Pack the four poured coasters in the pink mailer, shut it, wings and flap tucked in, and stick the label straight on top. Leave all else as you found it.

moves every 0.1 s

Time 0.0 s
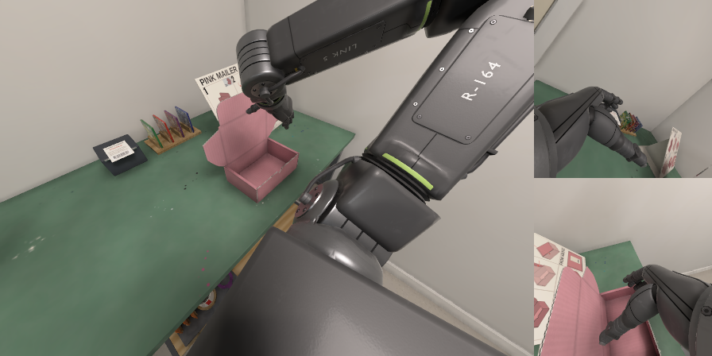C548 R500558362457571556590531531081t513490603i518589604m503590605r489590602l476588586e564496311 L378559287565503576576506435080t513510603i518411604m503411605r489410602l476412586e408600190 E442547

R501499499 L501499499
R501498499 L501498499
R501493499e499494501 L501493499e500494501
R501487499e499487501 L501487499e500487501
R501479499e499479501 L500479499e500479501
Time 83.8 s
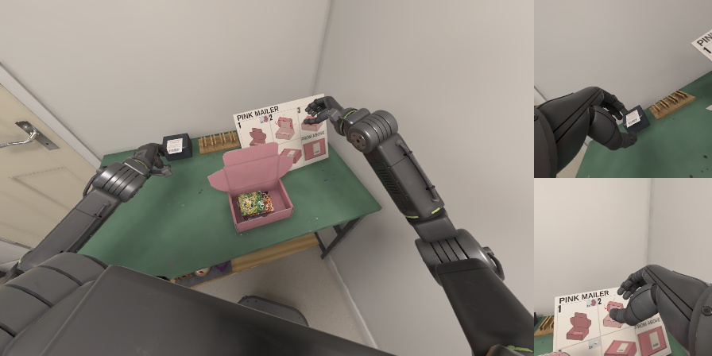C551 R538574367438562548531462587025t513520605i518557605m504558605r490558602l477560592e594593269 L426603356507587550527546415031t513482604i518439605m503438605r490438602l477436592e388595253 E518551

E568496
hold
hold
hold
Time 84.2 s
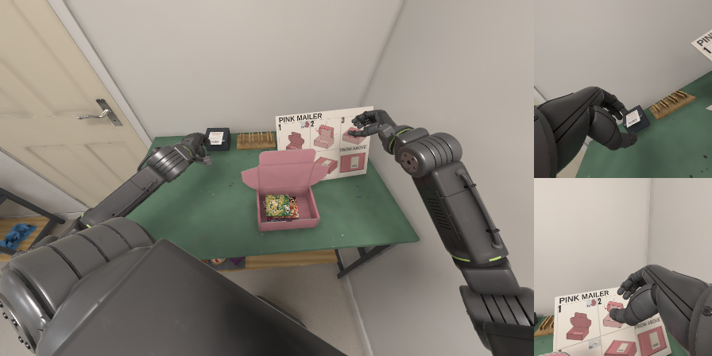C551 R561574359447562558545462581025t513520605i518557605m504558605r490558602l477560592e599593252 L449603367516587548512546412031t513482604i518439605m503438605r490438602l477436592e393595272 E528550

hold
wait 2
R491502498499498493500 L507503496502502501500
R482504497499496486500 L514508494505503501500
R474506497498495480500 L519511492506504502500
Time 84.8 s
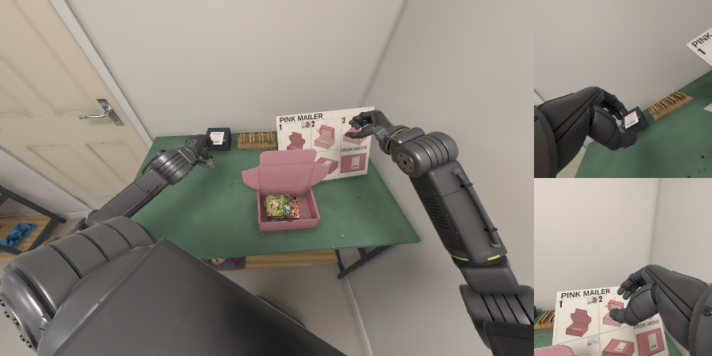C551 R558576358452567557540459582025t513520605i518557605m504558605r490558602l477560592e598593253 L451604366516585550509549413031t513482604i518439605m503438605r490438602l477436592e394596272 E528550

R471507496498494479500 L521513492507504502500
R471508497498494478500 L521513492507505502500
R471508497498494478500 L522513492507505502500
R472509498498494478500 L521513491507505502500
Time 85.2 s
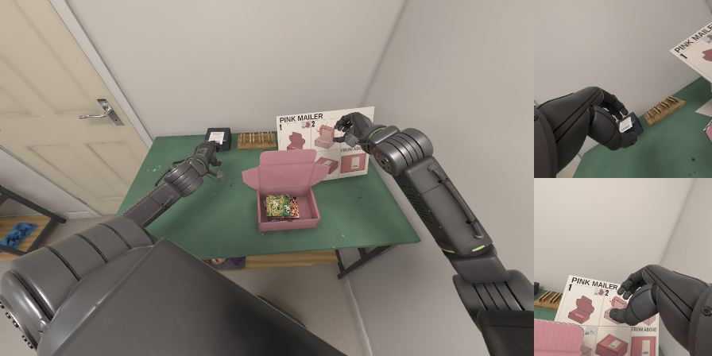C551 R549579358467578552523453585025t513520605i518557605m504558605r490558602l477560592e597590258 L458609364516582555504556417031t513482604i518439605m503438605r490438602l477436592e398602269 E528550

R472509498498494478500 L521513491507505502500e512514492
R472510498498494478500 L521512492507505502500e512514492
R472511498498494478500 L521512492507505502500e513514492
R472511499498494478500 L521513492507505502500e515515491
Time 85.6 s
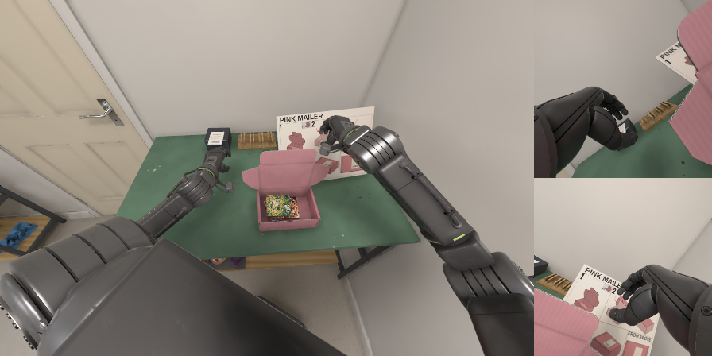C551 R540583357485586549505451587025t513520605i518557605m504558605r490558602l477560592e594586263 L465613362517577561498562422031t513482604i518439605m503438605r490438602l477436592e402607266 E528550

R474511499498494480500 L520512492506505502500
R482507499498496486500 L515509494
R491504498 L508504496503502501500
hold
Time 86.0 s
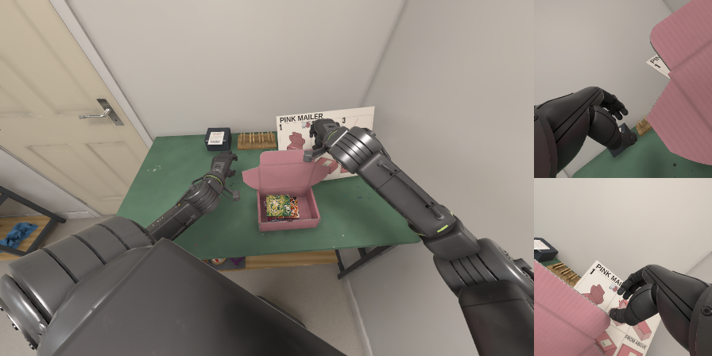C551 R534586357496588547494453588025t513520605i518557605m504558605r490558602l477560592e590584267 L470616361518575564494566425031t513482604i518439605m503438605r490438602l477436592e406611264 E528550

hold
R500499498
hold
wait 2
R501499497 L500498498
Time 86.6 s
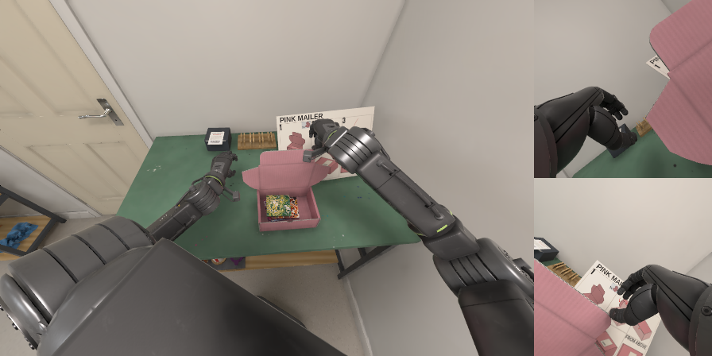C551 R534586357496588547493453588025t513520605i518557605m504558605r490558602l477560592e590584268 L470616361519574564494566425031t513482604i518439605m503438605r490438602l477436592e406611263 E528550

hold
hold
R500499498
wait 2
R500509498t500506499i500496500m500496500r500494500l500495500
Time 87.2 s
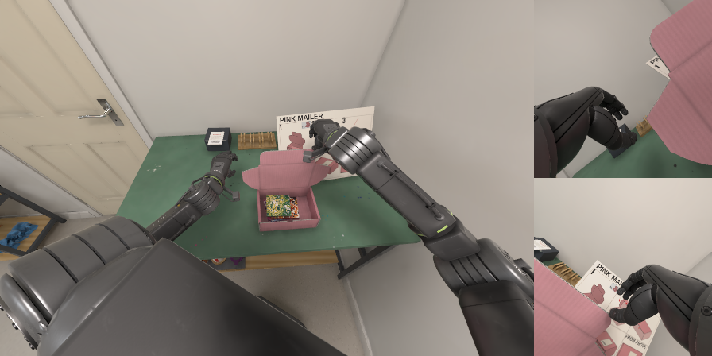C551 R534586357496588547494453588024t513521605i518557605m504558605r490558602l477560592e590584267 L470616361518574564494566425031t513482604i518439605m503438605r490438602l477436592e406611263 E528550

R501520498
R501529498t500505500i500495500m500496500r500494500l500495500
R501530498t500503500i500495500m500495500r500494500l500495500e500513492 L501499498
R500521498t500503500i500495500r500494500l500495500
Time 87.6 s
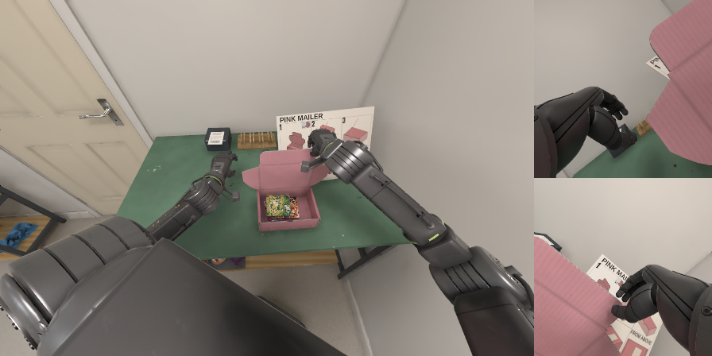C551 R534594357496588547494453588012t513527604i518551605m504552605r489550603l477553592e590588265 L470616361518574564494566425031t513482604i518439605m503438605r490438602l477436592e406611263 E528550

R500511498t500504500i500495500m500495500r500494500l500495500
Rt500504500i500495500m500495500r500494500l500495500
Rt500504500i500495500m500495500r500495500l500495500
Rt500504500i500494500m500495500l500495500
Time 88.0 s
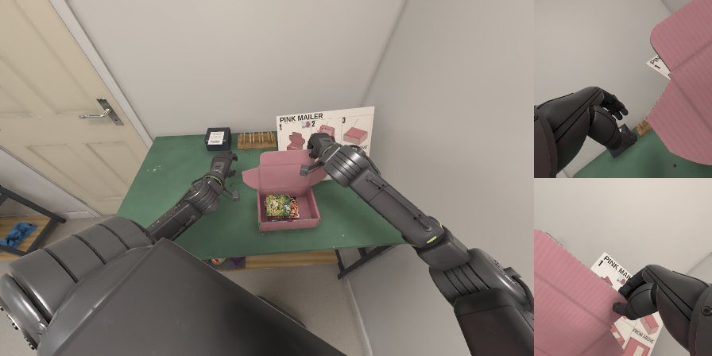C551 R534596357496588547493453588003t513531605i518546606m504546605r489544603l477547592e590589264 L470615361519574564494566425031t513482604i518439605m503438605r490438602l477436592e406611263 E528550

Rt500504500m500495500r500499499l500496500
R501500499t501512495i499493496m500498498r500497499l500496500
Rt503526487i499485492m500495496r501496498l500497500
Rt505533480i499482490m500493495r501496498
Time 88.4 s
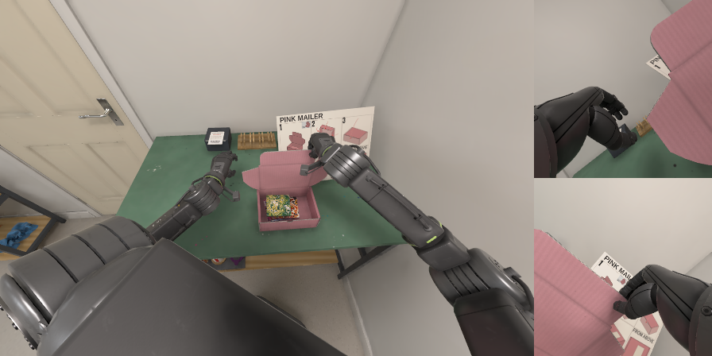C551 R534596357496588547493453588000t513534604i515544605m503545605r490542602l477543592e590589265 L470616361519574564494566425031t513482604i518439605m503438605r490438602l477436592e406611263 E528550

R501499497501500500500t504527485i500485492m500493496r501496498
R502500489505500500500t504529483i501482491m501491495
R502502480511500501500t505531480i500480489m502490494r501496498
R502507475516500501500t505534477i498478488m502489494r501496498 L500499498
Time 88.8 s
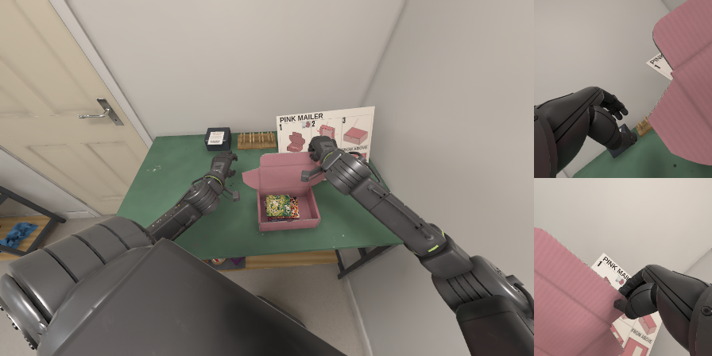C551 R535597354496585552493447585000t514535603i518545605m505545605r490541602l477542592e591591262 L470616360519574564494566425031t513482604i518439605m503438605r490438602l477436592e406611263 E528550

R502512475519500501500t504531481i498480489m500490494
R501517481519500501500t504533478i498478488m498489494
R501522487519500502500i498477487m497488493
R500527495518500502500t505533477i498478488m499489494
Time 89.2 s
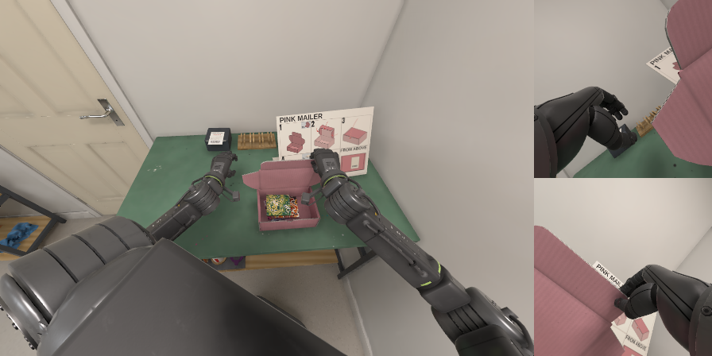C551 R535599349495571571494429570000t514537602i518546605m508546605r490542602l477542592e592602252 L470615361519574564494566425031t513482604i518439605m503438605r490438602l477436592e406611265 E528550

R500532500517500502500e481534470
R499536505514501501500
R499538509512501501500t504528481
R499535513511500501500
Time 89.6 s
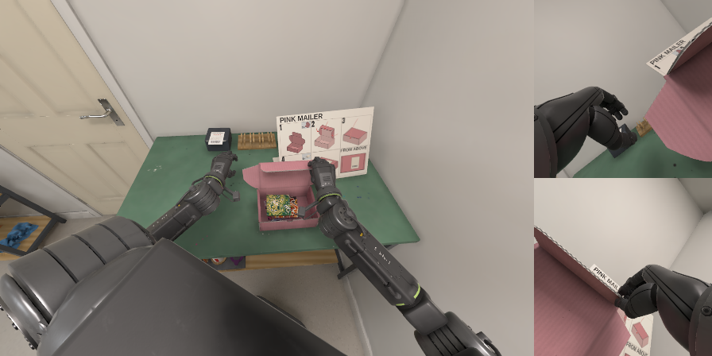C551 R535607350494556582496417556000t514536603i518547606m503549606r489546604l477542592e586612242 L470616361519574564494566425031t513482604i518439605m503438605r490438602l477436592e406611264 E528550

R499530512510500501500t505532477
R499523508506500501500t505534475i498477488m501487494r501492496
Rt505533476i498476487m501485493
R500514502
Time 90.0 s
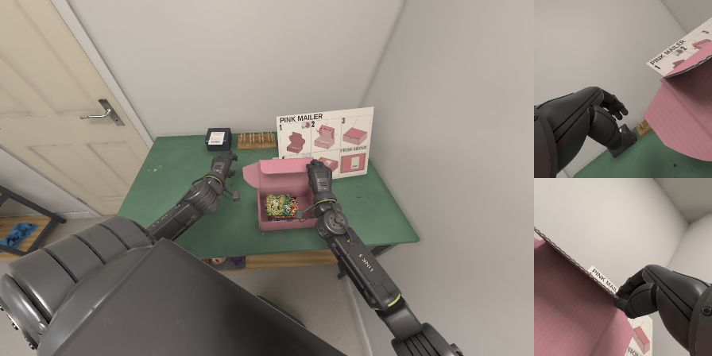C551 R535611353494547588496412547001t514537602i518549606m504551606r489544602l477542592e576619239 L470616361519574564494566425031t513482604i518439605m503438605r490438602l477436592e406611265 E528550

hold
hold
hold
R500508499t503526485i498479491m499487495
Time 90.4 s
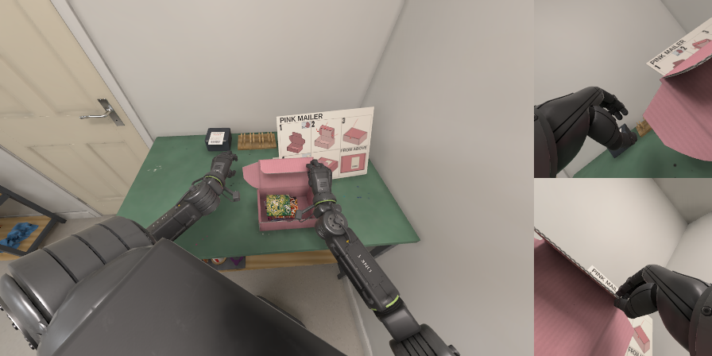C551 R535611353494547588496412547002t515537603i518550606m505552606r490538600l477542592e575619238 L470616361519574564494566425031t513482604i518439605m503438605r490438602l477436592e406611264 E528550

R500505496494500500500t501510496i499492498m500495499
R500499493491500500500t500499500i500501500m501500500r500501500l500501500
R501493491489500500500m501501500r500502500l500502500
R501486489489499500500t500499499i500501499m500501499r500503500l500503500
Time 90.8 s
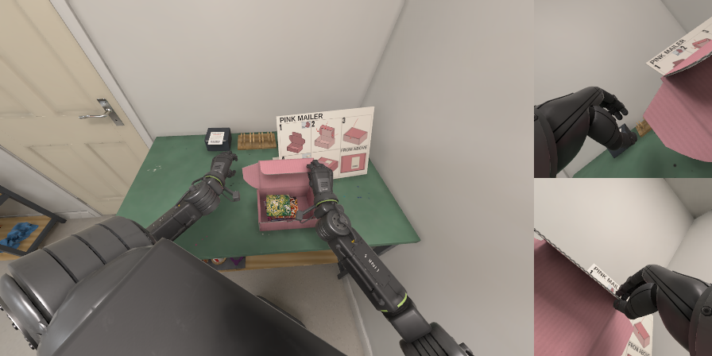C551 R535610350494553584497415553006t515535603i518553607m505554606r490539600l477543592e579617238 L470616361518574564494566425031t513482604i518439605m503438605r490438602l477436592e406611264 E528550

R501483487489499499500t500498499i500501499m500502499r500503500l500503500
R505480480490499499500t500493500i500505499m500505499r499508501l500507500
R510479474491500499500t499486502i500510499m499510500r499516502l500514500e532479498
R518479474492499500500t499486502i499511499r500514502l500514500e535478493
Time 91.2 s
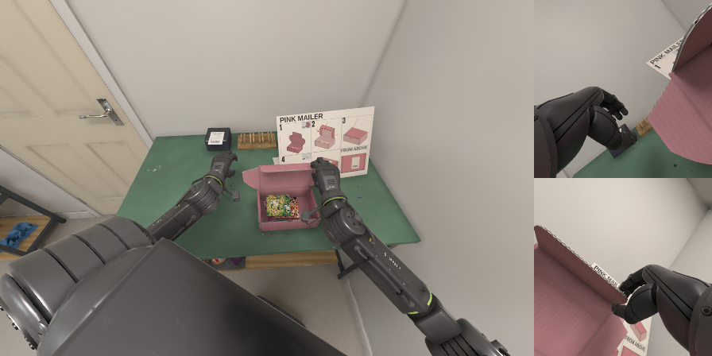C551 R537604343494563578496422562023t514525604i518560606m504561606r489551601l477554592e589611239 L470616361519574564494566425031t513482604i518439605m503438605r490438602l477436592e406611263 E528550

R525481480493498500500t499490501i499506499m499504500r500511501l500509500e536475492
R536489496494495501500i499500500m499499500r500508501l500507500e537470493
R544499512494492502500t499497500i500498500
R548511526494490503500i500498500
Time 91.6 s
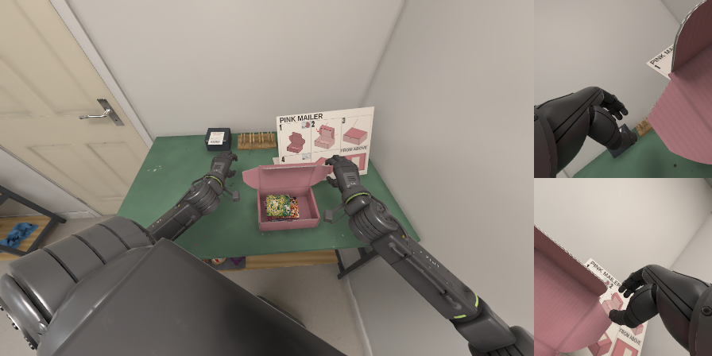C551 R548602343489568572492427568032t513518604i517563605m503562606r489561602l477563592e601602237 L470616361519574564494566425031t513482604i518439605m503438605r490438602l477436592e406611264 E528550

R546519534494490503500
R538524540494490503500
R528527546494490503500
R519527551494490503500
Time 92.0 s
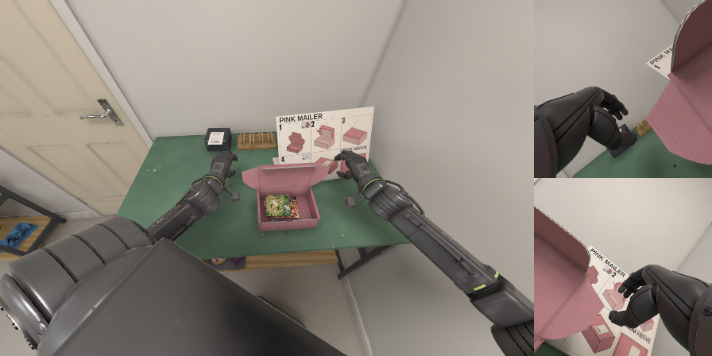C551 R560611356478573565486432572032t513517604i517562605m503562606r489562602l477564592e606592242 L470616361518574564494566425031t513482604i518439605m503438605r490438602l477436592e406611263 E528550

R513525552495491503500
R508516538497494502500
hold
R501502505
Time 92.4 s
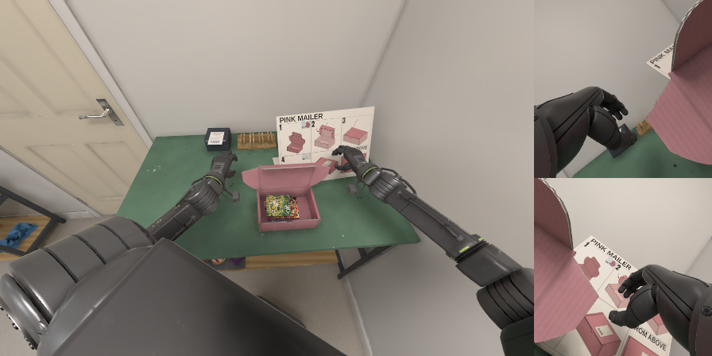C551 R563616368472574561483434573032t513517604i517562605m503562606r489562602l477564592e603585255 L470616360518574564494566425031t513482604i518439605m503438605r490438602l477436592e406611263 E528550

hold
R500500498500500500500
hold
hold
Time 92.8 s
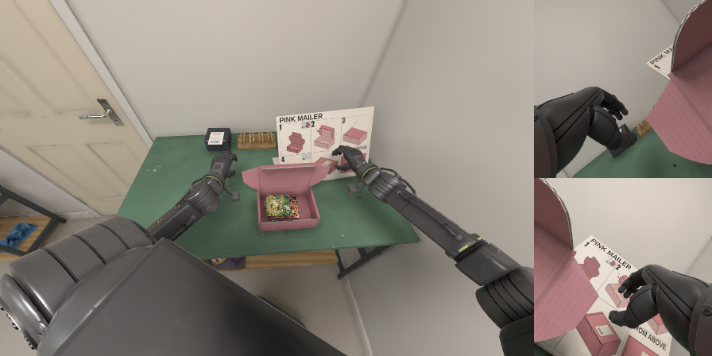C551 R563616368472574561483434573032t513517604i517562605m503562606r489562602l477564592e602585255 L470616361518574564494566425031t513482604i518439605m503438605r490438602l477436592e406611263 E528550

R487506509 L511507510
R476511515 L521512519
R473511512 L525512517
R479506503 L521507507
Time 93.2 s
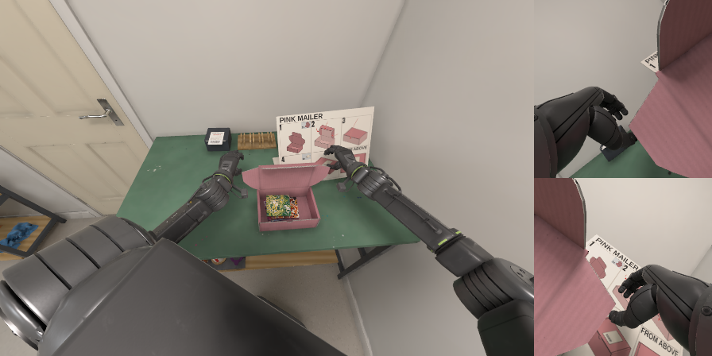C551 R556619372472575560483434573032t513517604i517562605m503562606r489562602l477564592e597587259 L476619366518574564494566425031t513482604i518439605m503438605r490438602l477436592e411614267 E528550

R488501492 L513502494
R494498486 L508499486e503503496
R498499483500500500500 L505499483499500499500
R499500483499500501500 L504500483499499499500
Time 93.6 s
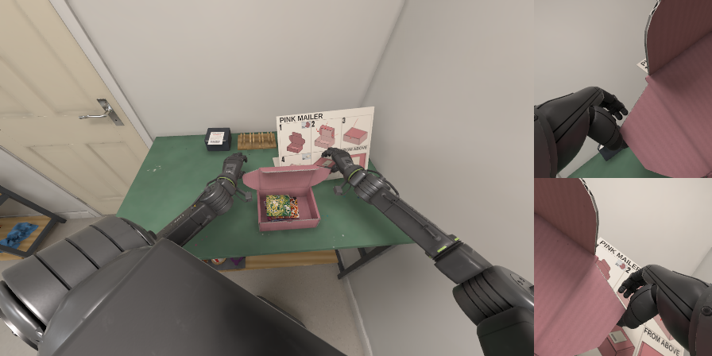C551 R554619368472575560483434573032t511517604i517562605m503562606r489562602l477564592e597590257 L478619362519575564494566425031t512483604i518439605m503438605r490438602l477436592e413616267 E528550

R498501483498501501500 L505500484498499499500
R496500482 L507500483498498498500t501501501
R494500481498503502500t503500501 L509500483498497498500t502500501
R491500481497504503500 L512500482497495497500t503500501
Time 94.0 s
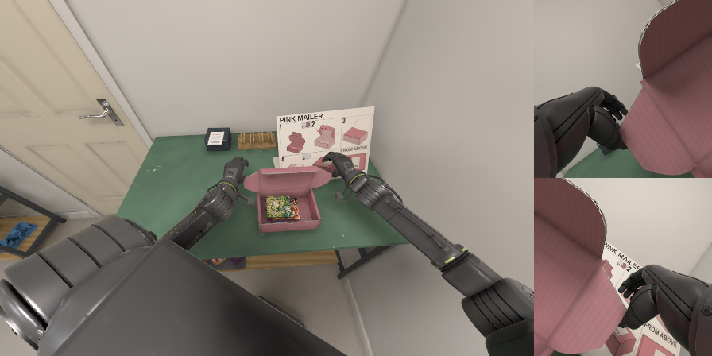C551 R553620362472576559485436575033t509516604i517562605m503562606r489562602l477564592e600591252 L480620357519576563497564424033t509484605i518439605m503438605r490438602l477436592e415617263 E528550

R489501482496505504500t506501501e500510490 L514500484497494496500t505499500
R487501484496506504500t506501500e497511492 L515500486496494496500t506499500
R486502487495508504500t506501500 L515501488496493496500
R484502488495509504500 L515501490496491496500
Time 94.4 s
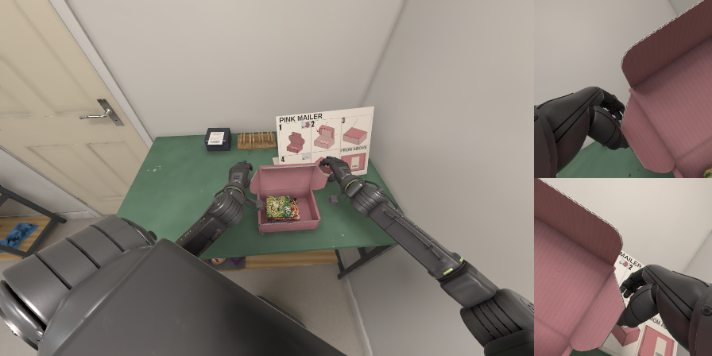C551 R549620358473577557493439579032t514517605i517562605m503562606r489562602l477564592e600595249 L485620353518577561505561421032t513483605i518439605m503438605r490438602l477436592e421621260 E528550

R484502490495510504500 L516502492495490495500
R483502492495510504500 L517502494495490495500
R484502496496510504500 L517502498496490496500e535512501
R485503497496509503500t501500500 L516503499497491496500
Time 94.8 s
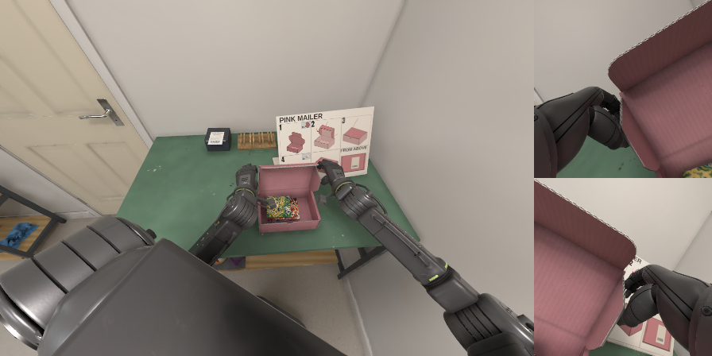C551 R544621356475579556505444582032t514518605i517562605m503562606r489562602l477564592e595600248 L490621351515579559517556419031t513483604i518439605m503438605r490438602l477436592e433626258 E528550

R488504493496505502500 L512504495497495497500t501500500
R493506487496501501500 L508506488496499498500
R496508482495498500500 L505509482495502500500
R499511479494498499500t503497500 L503511479493502501500
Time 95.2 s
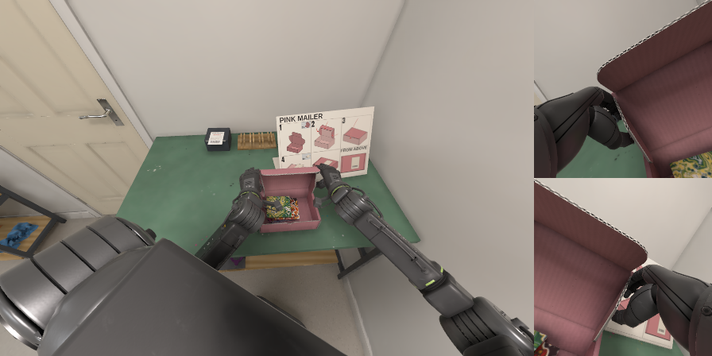C551 R542623351476582552506448585030t512520604i517562605m503562606r489562602l477564592e594602247 L492623347516582555519552417029t512480604i518439605m503438605r490438602l477436592e437627256 E528550

R500514480493498498500 L503513480493502501500t503503501
R500515482493498498500t503496501 L502515483492502501500t504504501
R500515485493496498500t503496501 L502516485493504501500
R500515487493494498500t502496501 L501516487493506501500t503503500
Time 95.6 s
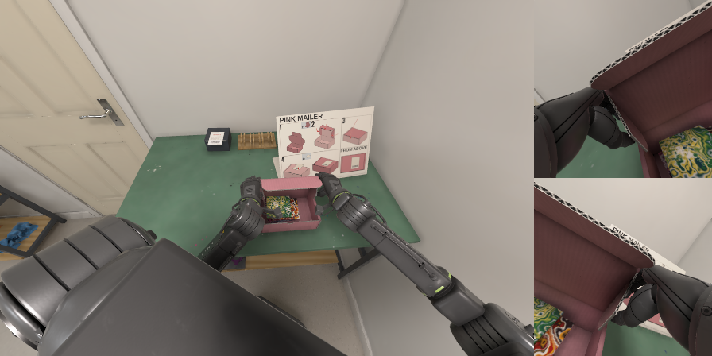C551 R542628346476586545503455589032t513518605i517563605m503562606r489562602l477564592e597601245 L493628342517586548516545412031t513482605i518437605m503438605r490438602l477436592e436626252 E528550

R500516489493493498500i500498500 L501516488493507501500
R501516490494492497500 L499516490494508501500t503503500i500502500
R502514490496490496500 L499515489495510503500
R503514489498487495500 L498515488497513505500i500503500
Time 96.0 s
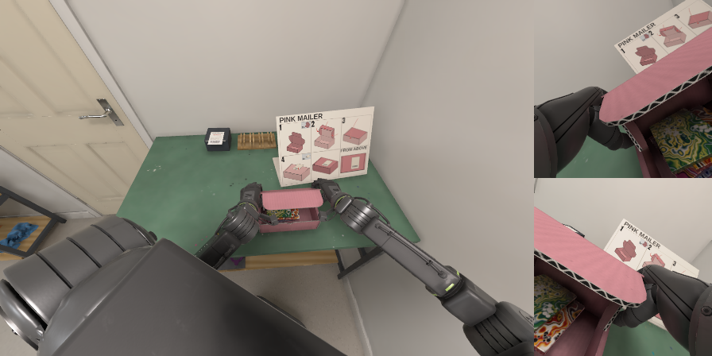C551 R543633342475590537492460591035t513515605i517563605m503562606r489562602l477564592e600598245 L493633338519589540506540409034t513484604i518436606m503438605r490438602l477436592e431624252 E528550

R503514489500485494500i500497500 L498514488499515506500i500504500e468488508
R503515489500483494500t502500500 L498515489499516506500t501499500i500503500m500501500r500502500l500501500
R503516491500483494500t502501499 L498517491499516506500t500491499i500505499m500502499r500505500l500505500
R503516493499485494500t502502499i501497500 L498517493498515506500
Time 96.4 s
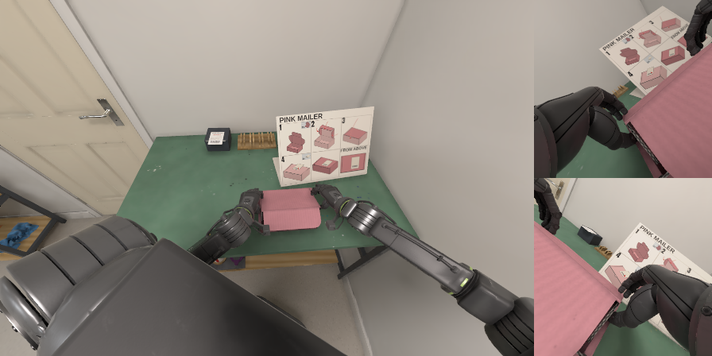C551 R544639339475591533472461588034t514515605i517561605m503562606r489562602l477564592e605592246 L492638335519591536487539409029t514481604i518438605m503440605r490441602l477439592e420620254 E528550

R502511495499490495500 L498512495498511505500t500492499i500504499m500502500r500504500l500505500
R503505497t499501500 L497505496499506502500t499504500i500501500m500498500r500496500l500496500
R509497499500500501500t497499501 L491497497500501499500t498508501m500498501
R517489501501503504500t496496501 L484489498501497496500t497511501
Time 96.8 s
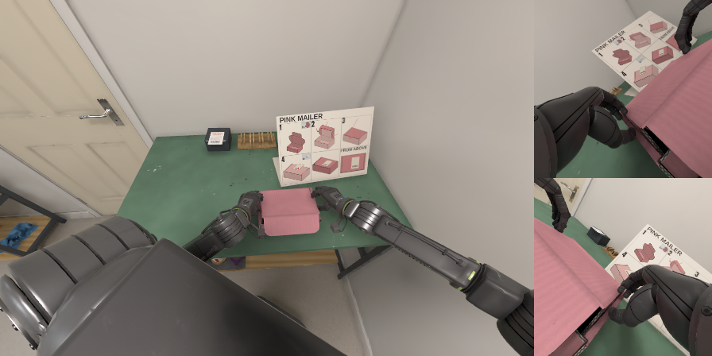C551 R546640338475592531466462586029t515519604i519561605m503562606r489562602l477564592e607587248 L491640334520592534480538410028t514479604i518437605m503439605r490439602l477437592e415617256 E528550

R523482501502504507500t496496501i499498500 L477482497502496495500t497511502i500503500
R523478500502504507500 L476479497503495494500t499503501i500503500
R517483499t500500501i499501500 L482484497t500499500i500501500
R509491499501502502500t501501500i500502500 Li500499500
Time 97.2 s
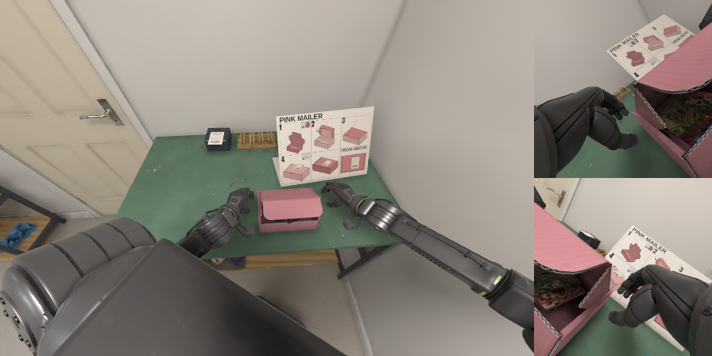C551 R553634339471590533472459587032t512517605i517560605m503562606r489562602l477564592e611584244 L484634333524590537486541410033t512484605i518440605m503438606r490438602l477436592e410613252 E528550

R503497499500501501500 L497497499
Lt500499500
hold
hold
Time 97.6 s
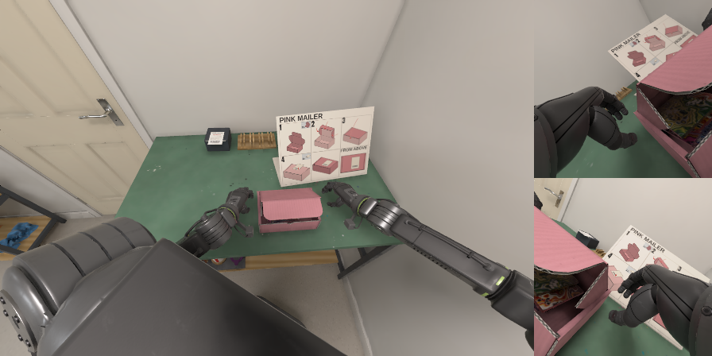C551 R553633339470589533473459587032t513518605i518562606m503562606r489562602l477564592e611583243 L484634333524590538486541410032t512483605i518438605m503438606r490438602l477436592e409613251 E528550

R494483505499502500500t500495500i500505500m500505500r500505500l500505500 L501495516494502496500t500495500i500506500m500506500r500506500l500505500
R489467511498504501500t500489500i500510500m500510500r500511500l500510500e499485515 L504491533489505493500t500489500i500511500m500511500r500510500l500510500
R484453516497505502500t500489500i500510500m500510500r500511500l500510500 L506489547484507491500t501489498i500505499m500503499r500506500l500506500
R481451517497505502500 L508490551482508490500t500499500i500501500m500502500l500501500
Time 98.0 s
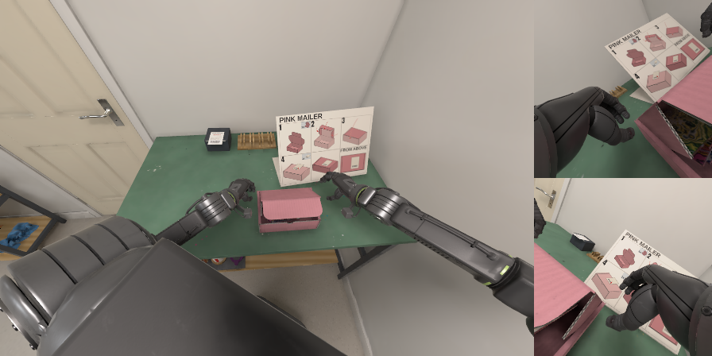C551 R550623343470590532477460589051t513508605i518571606m503571606r489572602l477574592e611580247 L486632343532591525484531406015t513473604i518446605m503445605r490446602l477444592e407612264 E528550

R478455508497505502500 L513495548481508490500t500498500i500503500m500503500r500503500l500503500
R474462497497505502500 L518501545482508490500t501488496i499508498m500505498r500503500
R468472483497506502500 L525508540482508490500t500500501i500501500m500502500l500502500
R463481473497506502500 L530514536483507490500t500495499i500503500m500502500l500501500
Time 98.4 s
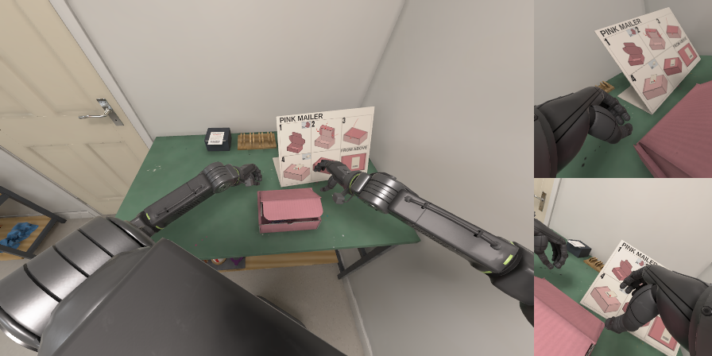C551 R541611341471590531484463592054t513506605i518572606m503572606r489574602l477575592e609577251 L492633357543590501478512403008t513469603i518450605m503449605r490449602l477446592e408607285 E528550

R459492468497506502500e490517504 L536518531484506491500t502485493i500509497m500505498
R458501466497505502500 L541520524487505492500t500497500i500501500m500501500
R458510466497505502500 L547523514492504495500t499507502i500496501
R460516468497505502500 L550524505496502497500m500497502
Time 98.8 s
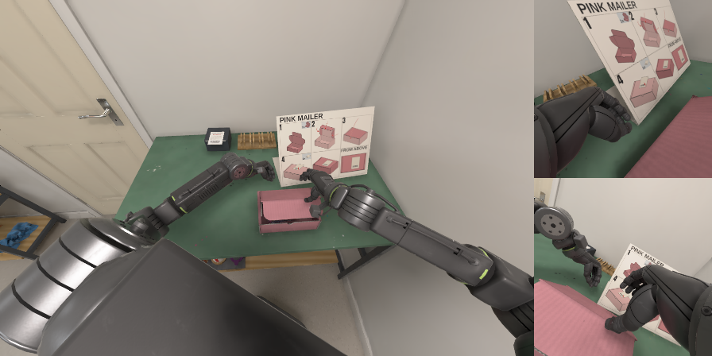C551 R527612330471591530491467594054t513506605i518572606m503572606r489574602l477575592e605584252 L506640365550585486473500404005t513468603i518450605m503450605r490449602l477447592e420609297 E528550

R471520477 L546522498
R484523487 L538518493t500503501
R495525494e494512496 L527513491
R499525496 L518509490
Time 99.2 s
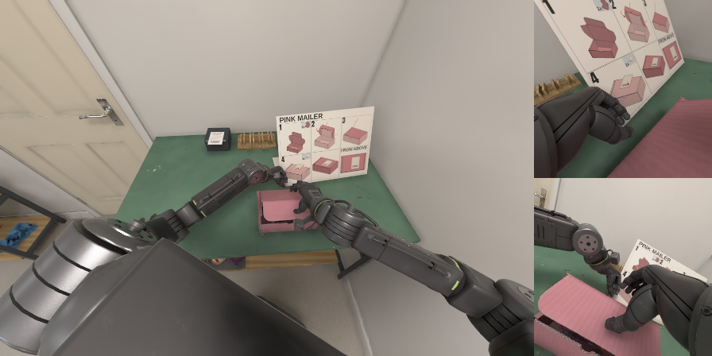C551 R521619326471591529493468594054t513506605i518572606m503572606r489574602l477575592e600591252 L518646364551585485473500404011t512472604i518449605m503449606r490449602l477447592e431614298 E528550

R501525498 L510505492
R500524499
R500520502
R500517503502501500500t499501500
